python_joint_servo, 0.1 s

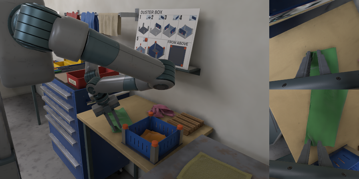R joints 68 14 -120 125 36 -93 50, 405 -60 875, 36 -11 -93, 89 -27 37, 21. L joints 77 25 -130 125 -150 81 16, 472 156 874, 42 12 -90, 89 -26 38, 21. Torso joints 877. Base. Camera -32 -847 1428, 54 77 -36, 82 -57 1
right.servo_j([1.187, 0.253, -2.103, 2.181, 0.634, -1.618, 0.868])
right.gripper.move(0.021)
left.servo_j([1.341, 0.442, -2.266, 2.176, -2.611, 1.408, 0.283])
left.gripper.move(0.021)
torso.move(0.877)
base.move(0.000, 0.000, 0.000)

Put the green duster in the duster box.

right.servo_j([1.188, 0.252, -2.101, 2.182, 0.636, -1.619, 0.868])
right.gripper.move(0.027)
left.servo_j([1.342, 0.442, -2.265, 2.179, -2.609, 1.410, 0.284])
left.gripper.move(0.026)
